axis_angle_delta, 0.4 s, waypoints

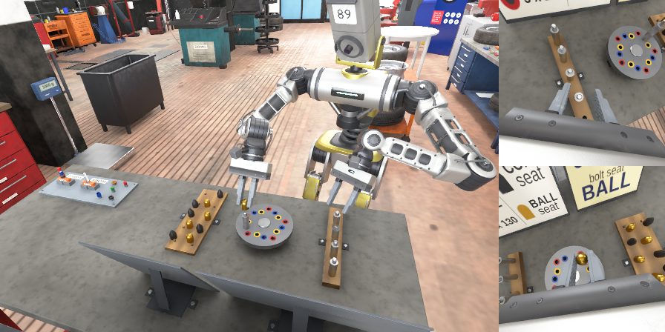R 630 -104 151, 56 11 -82, 20 -98 0, 21. L 469 114 109, 57 -15 -81, -26 -97 0, 42. Base. Camera 1109 260 680, -67 -48 -56, -55 83 -5

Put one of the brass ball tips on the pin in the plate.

right position: 0.0 0.0 -0.6; rotation: 0.44 -0.46 -0.77 0.7; gripper: 0.0
left position: 0.0 0.0 -0.4; rotation: 0.41 0.86 0.29 0.1
base: 0.0 0.0 0.0
